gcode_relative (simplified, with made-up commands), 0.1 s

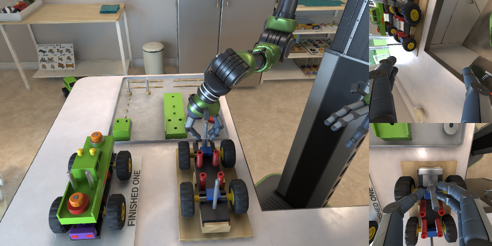R 540 -144 1037, -10 -2 -99, -85 52 7, 22, tips 0 -20 145, 12 21 147, -12 19 146. L 298 141 1100, 65 -24 -72, -68 25 -69, 126, tips 0 75 145, 12 -74 147, -12 -74 147. Base. Camera 965 287 1567, -49 -61 -63, -78 63 0

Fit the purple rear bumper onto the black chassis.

T1 G91 G1 X-6.2 Y-9.4 Z13.4 A0.0 B-0.4 C-0.7 S23.1
